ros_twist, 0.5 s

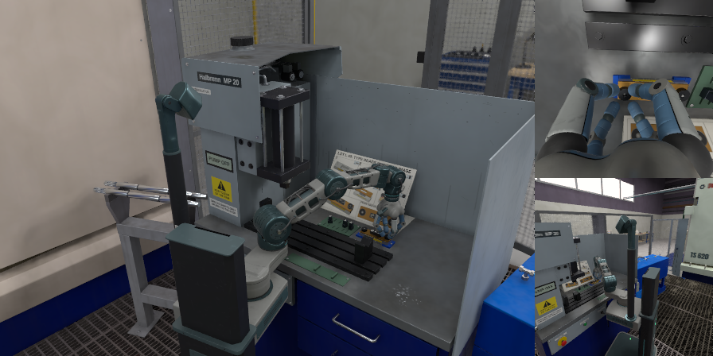R 633 -344 50, 0 0 -100, 83 55 0, 27, tips 0 -23 158, 23 0 158, 0 23 157, -23 0 158. Base. Camera -967 -645 1034, 80 43 -42, 46 -89 -4

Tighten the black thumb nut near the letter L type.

twist: {linear: {x: -0.001, y: 0.001, z: 0.000}, angular: {x: 0.02, y: 0.00, z: 2.12}}
gripper: {position: 0.027}
thumb: {thumb_x: 0.000, thumb_y: 0.000, thumb_z: 0.000}
index: {index_x: 0.000, index_y: 0.000, index_z: 0.000}
middle: {middle_x: 0.000, middle_y: 0.000, middle_z: 0.000}
ring: {ring_x: 0.000, ring_y: 0.000, ring_z: 0.000}
cmd_vel: {linear: {x: 0.000, y: 0.000}, angular: {z: 0.000}}
